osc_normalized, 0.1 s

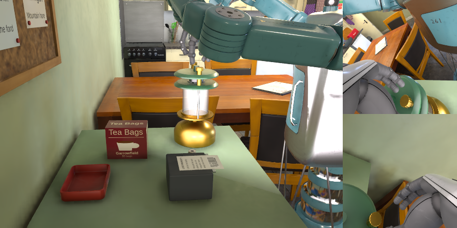R 492 -102 320, 0 0 -100, 97 -23 0, 44, tips 15 18 125, 24 76 125, 7 76 126. L 447 51 315, 0 0 -100, 43 90 0, 60, tips 15 -10 125, 24 -85 125, 7 -84 125. Base. Camera 312 959 441, 23 -92 -32, -97 -24 0

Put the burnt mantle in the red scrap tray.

[0.045, -0.137, 0.021, 0.000, 0.000, 0.144, 0.08, 0.000, 0.000, 0.000, 0.000, 0.000, 0.000, 0.000, 0.000, 0.000, -0.006, 0.126, -0.024, 0.001, -0.002, 0.230, -0.34, 0.000, 0.000, 0.000, 0.000, 0.000, 0.000, 0.000, 0.000, 0.000, 0.000, 0.000, 0.000]
